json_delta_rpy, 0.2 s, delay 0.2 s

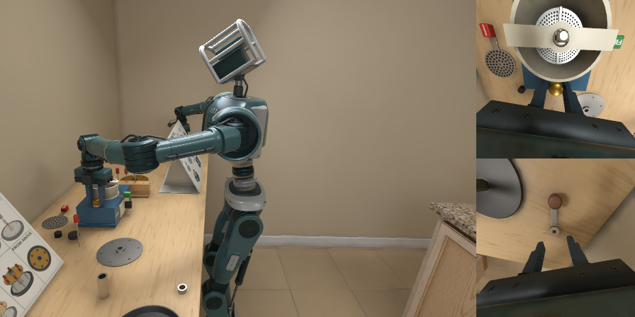R 297 -738 68, -15 -10 -98, 58 -82 0, 44. L 522 189 105, 0 0 -100, -98 19 0, 30. Base. Camera 138 1088 606, -11 -94 -33, -99 9 8

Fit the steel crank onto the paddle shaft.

{"right": {"position": {"x": -0.7, "y": 0.6, "z": -19.7}, "rotation": {"roll": 0.5, "pitch": -0.2, "yaw": 0.5}}, "left": {"position": {"x": -0.1, "y": 0.0, "z": 20.2}}}
